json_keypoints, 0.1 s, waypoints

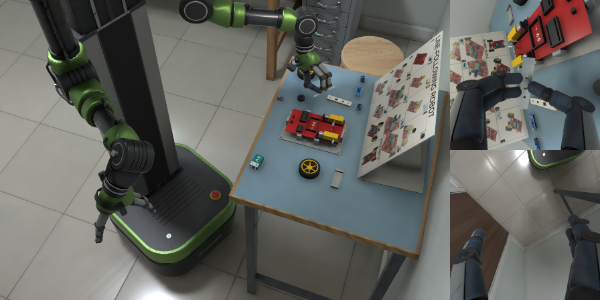R 395 -359 981, 0 0 -100, 17 99 0, 126, tips 0 -75 146, 12 74 147, -12 74 147. L 433 400 888, 77 -23 -59, -60 4 -80, 7, tips 0 12 128, 12 -12 131, -12 -12 130. Base. Camera 1031 -566 2059, -45 40 -80, 71 71 -5
{"right": {"points": [395.0, -358.7, 1101.0, 382.5, -431.0, 981.2, 407.5, -287.1, 980.7], "thumb": [0.0, -74.9, 145.6], "index": [11.5, 73.7, 146.7], "middle": [-11.5, 73.7, 146.7]}, "left": {"points": [340.3, 428.1, 958.2, 425.2, 400.8, 876.8, 441.3, 399.9, 898.3], "thumb": [0.0, 12.2, 128.4], "index": [11.5, -11.6, 130.5], "middle": [-11.5, -11.7, 130.0]}, "base": [0.0, 0.0, 0.000]}

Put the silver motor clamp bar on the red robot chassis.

{"right": {"points": [394.9, -358.3, 1101.1, 382.4, -430.5, 981.3, 407.4, -286.6, 980.9], "thumb": [0.0, -74.8, 145.6], "index": [11.5, 73.6, 146.8], "middle": [-11.5, 73.6, 146.8]}, "left": {"points": [346.8, 432.7, 959.4, 432.5, 399.0, 881.9, 443.6, 395.7, 898.1], "thumb": [0.0, 10.1, 127.1], "index": [11.5, -10.9, 129.4], "middle": [-11.5, -10.0, 129.1]}}
